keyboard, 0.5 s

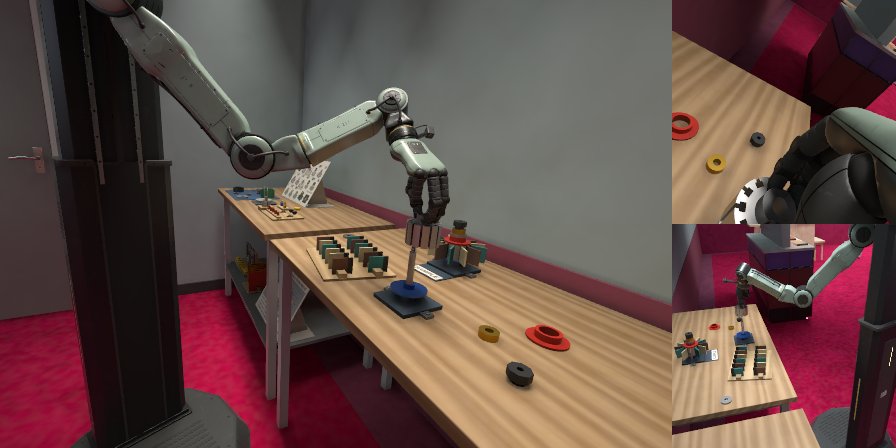R 204 139 693, 9 100 2, 31 -1 -95, 25, tips 19 32 149, 31 77 150, 8 75 150, -14 52 67. Base. Camera 372, 1 24 97, 100 -6 0

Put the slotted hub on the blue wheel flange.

> a6 f4 w23 e1 x15
